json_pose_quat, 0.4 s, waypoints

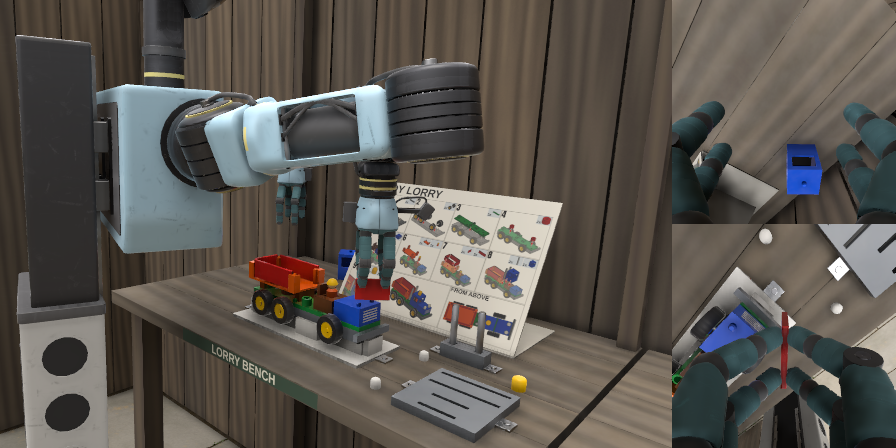R 338 -193 149, 0 -1 -100, -45 -89 1, 0, tips 19 -7 130, 19 9 131, -19 8 131, -19 -9 130. L 433 331 160, 0 0 -100, 58 81 0, 87, tips 18 52 131, 19 -52 131, -19 -51 131, -19 52 132. Base. Camera -141 -899 389, 49 85 -18, 87 -49 4
{"right": {"position": [0.338, -0.193, 0.149], "rotation": [0.004, 0.972, -0.234, 0.002], "gripper": 0.000, "thumb": [0.019, -0.007, 0.130], "index": [0.019, 0.009, 0.131], "middle": [-0.019, 0.008, 0.131], "ring": [-0.019, -0.009, 0.130]}, "left": {"position": [0.433, 0.331, 0.160], "rotation": [0.000, 0.306, 0.952, 0.000], "gripper": 0.087, "thumb": [0.018, 0.052, 0.131], "index": [0.019, -0.052, 0.131], "middle": [-0.019, -0.051, 0.131], "ring": [-0.019, 0.052, 0.132]}, "base": [0.000, 0.000, 0.000]}

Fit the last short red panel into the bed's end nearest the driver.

{"right": {"position": [0.313, -0.062, 0.193], "rotation": [-0.001, 0.999, 0.041, 0.000], "thumb": [0.019, 0.000, 0.127], "index": [0.019, -0.004, 0.125], "middle": [-0.019, -0.005, 0.125], "ring": [-0.019, 0.002, 0.125]}, "left": {"rotation": [0.000, 0.306, 0.952, -0.001], "thumb": [0.018, 0.052, 0.130], "middle": [-0.019, -0.052, 0.131], "ring": [-0.019, 0.051, 0.132]}, "base": [0.000, 0.001, 0.000]}
